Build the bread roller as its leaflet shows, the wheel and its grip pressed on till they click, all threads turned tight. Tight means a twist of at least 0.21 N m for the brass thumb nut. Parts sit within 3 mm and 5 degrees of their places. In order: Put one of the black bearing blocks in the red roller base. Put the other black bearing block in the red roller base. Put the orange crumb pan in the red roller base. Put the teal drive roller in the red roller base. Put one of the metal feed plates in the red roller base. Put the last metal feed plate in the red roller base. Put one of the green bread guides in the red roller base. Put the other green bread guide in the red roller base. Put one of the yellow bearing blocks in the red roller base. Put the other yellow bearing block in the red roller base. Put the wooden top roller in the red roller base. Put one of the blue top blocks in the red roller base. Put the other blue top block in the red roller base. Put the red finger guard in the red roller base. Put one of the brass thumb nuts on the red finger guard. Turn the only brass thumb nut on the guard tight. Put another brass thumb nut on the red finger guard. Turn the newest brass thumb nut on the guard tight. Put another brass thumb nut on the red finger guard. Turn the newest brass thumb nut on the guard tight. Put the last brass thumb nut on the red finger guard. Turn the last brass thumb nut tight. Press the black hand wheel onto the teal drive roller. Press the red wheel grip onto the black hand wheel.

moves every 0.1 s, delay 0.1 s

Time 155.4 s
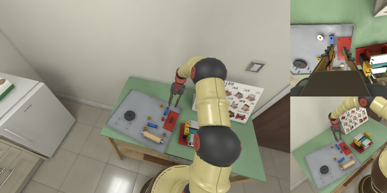C552 R549717402490597479590499456031e548583338

R491528509500501501500
R498520501501501501500
R500513498
R501505499
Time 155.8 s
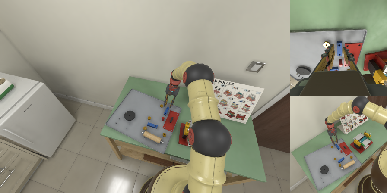C552 R545727406489597477589499454031e547590342

hold
hold
hold
hold
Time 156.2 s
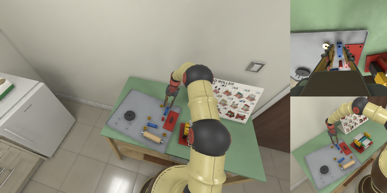C552 R545728406489597478589500454031e547591342

hold
R502498499
hold
R502498499
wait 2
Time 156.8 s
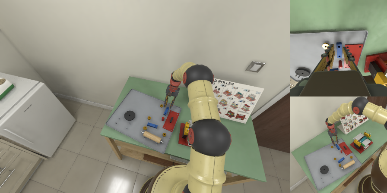C552 R545728406489597478589500454031e548591342

hold
R500498498500500500495
hold
hold
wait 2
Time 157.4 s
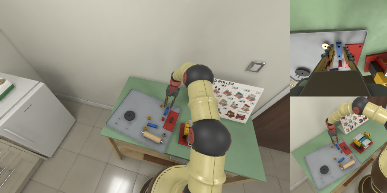C552 R545728406489597478589500454030e548591342

hold
R501503499
R501510498
R501516497501500500474
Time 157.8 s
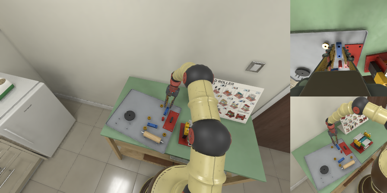C552 R546729406489597478589500454026e548592343

R501516498
R501510499
R501507498
hold
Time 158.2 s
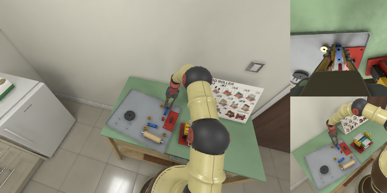C552 R546733407489597479589500454021e548594345

hold
R500506498499500500513
hold
hold
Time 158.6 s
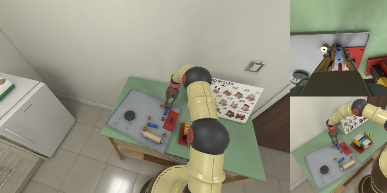C552 R546733407489597478589500454020e548595346

hold
hold
hold
hold
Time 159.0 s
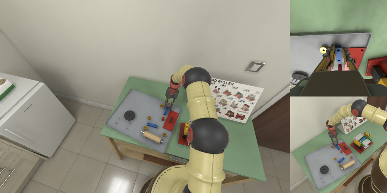C552 R546735406489597477589500454031e548596345

hold
hold
hold
hold
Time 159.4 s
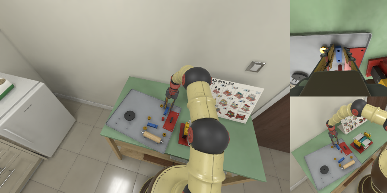C552 R546735406489597478589500454034e548595344

hold
R501498499501500500495
hold
hold
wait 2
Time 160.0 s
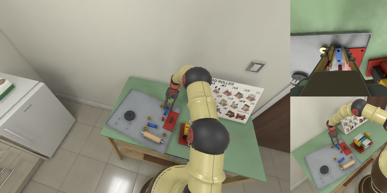C552 R546735406489597479589500454029e548595344

hold
R500499499500500500471
hold
hold
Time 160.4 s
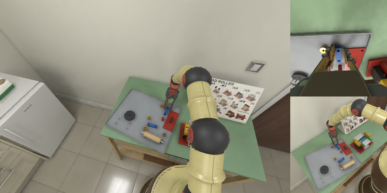C552 R546735406489597479589500454022e548595344

R501498500
hold
hold
hold
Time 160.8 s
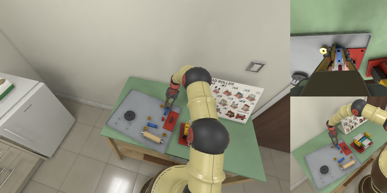C552 R546735406489597479589500454021e548595344

R500490498
R501480498
R505468497
R513463493500499500500
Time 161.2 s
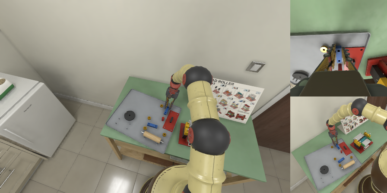C552 R546731406489597479589500454020e548590342

R529473488500496500500
R545488481499494500500
R555499477498494500500
R556500477499494500500
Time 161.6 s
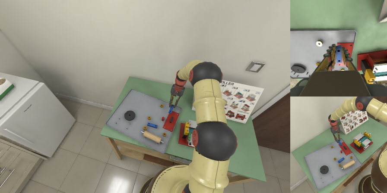C552 R559722401490597478591500459020e556584338

R555499477500493500500
R554499476500493500500
R553499478500493499500
R549502479499494499500
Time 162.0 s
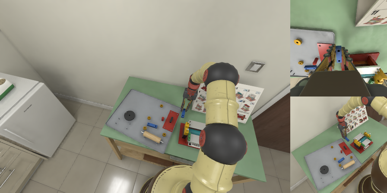C552 R581723392491597477594501467020e567582333

R534511485499496499500
R518519491500498499500
R504519496
R499511499
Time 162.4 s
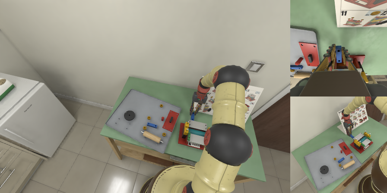C552 R592729386492597476596501472020e572586334

R499503500
hold
R500498499
hold
